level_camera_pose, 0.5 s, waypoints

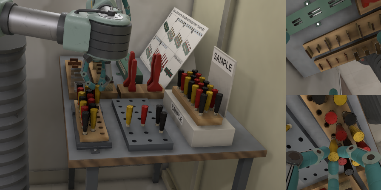R -96 432 1034, 0 100 0, -69 0 73, 14, tips 0 -15 145, 13 8 146, -13 7 145. L -82 309 1417, 0 100 0, 32 0 -95, 142, tips 0 82 147, 71 -41 147, -71 -41 147. Base. Camera 557, 4 40 92, 100 -10 0
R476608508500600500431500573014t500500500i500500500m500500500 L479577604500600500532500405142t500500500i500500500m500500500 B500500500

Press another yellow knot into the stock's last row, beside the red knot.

R476610508500600500431500573000t500516492i480487486m519489488
